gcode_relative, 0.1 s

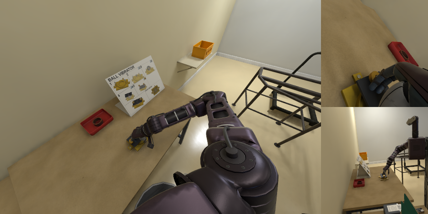R 393 -94 60, 1 -1 -100, 70 71 0, 41, tips 12 11 104, 19 62 104, 4 67 105, -8 33 55, -18 33 50. Base. Head -34 49. Camera 115 -48 640, 55 -37 -75, -56 -83 0

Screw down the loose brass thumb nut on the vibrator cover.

G91 G1 X-1.7 Y8.1 Z-0.2 A0.0 B0.0 C0.0 S43.1
M100 (index) 0.3 2.7 0.8
